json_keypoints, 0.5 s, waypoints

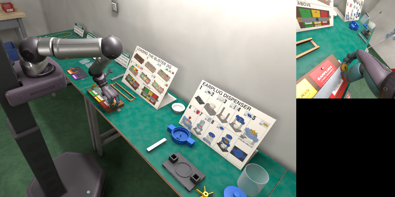R 397 -85 851, 0 0 -100, 28 -96 0, 19, tips 15 30 124, 25 63 125, 7 65 125, -10 43 56, -22 42 51. Base. Camera -114 -956 1683, 54 57 -62, 76 -65 5
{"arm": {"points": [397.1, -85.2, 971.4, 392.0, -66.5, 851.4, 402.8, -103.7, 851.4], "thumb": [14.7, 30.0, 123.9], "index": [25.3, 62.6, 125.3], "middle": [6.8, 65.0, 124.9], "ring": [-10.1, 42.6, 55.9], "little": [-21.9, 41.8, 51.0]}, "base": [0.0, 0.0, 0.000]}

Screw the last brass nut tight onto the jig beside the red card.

{"arm": {"points": [397.3, -85.8, 972.7, 399.6, -73.5, 852.8, 394.2, -96.7, 852.7], "thumb": [19.6, 61.1, 110.9], "index": [21.0, 47.5, 120.1], "middle": [5.9, 49.9, 118.6], "ring": [-10.6, 42.2, 56.3], "little": [-21.5, 41.8, 51.0]}, "base": [0.0, 0.1, 0.000]}
